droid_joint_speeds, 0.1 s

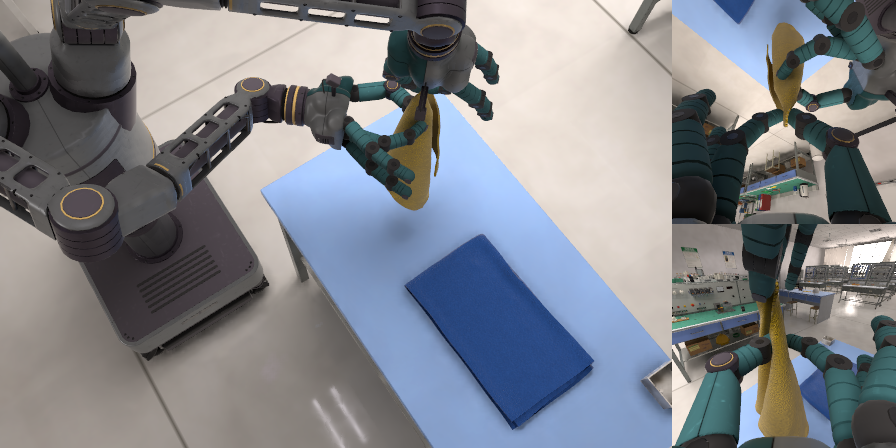R joints -19 94 52 97 -6 -69 20, 561 656 1212, 67 74 -2, 74 -67 0, 2, tips 0 -19 230, 37 147 219, 0 11 231, -37 147 220. L joints -19 42 -83 77 15 76 -7, 551 678 1312, -20 18 -96, -70 -71 1, 0, tips 0 17 232, 37 -124 232, 0 -11 235, -37 -124 232. Torso joints 213. Camera 1093 176 2396, -34 17 -93, 54 84 -5

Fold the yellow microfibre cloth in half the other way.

[0.00, 0.00, 0.00, 0.00, 0.00, 0.00, 0.00, 1.00, 0.000, -0.021, 0.001, 0.000, -0.038, 0.023, 0.000, 0.022, 0.011, 0.000, -0.039, 0.025, 0.00, 0.00, 0.00, 0.00, 0.00, 0.00, 0.00, 1.00, 0.000, 0.000, 0.000, 0.000, 0.000, 0.000, 0.000, 0.000, 0.000, 0.000, 0.000, 0.000, 0.000]
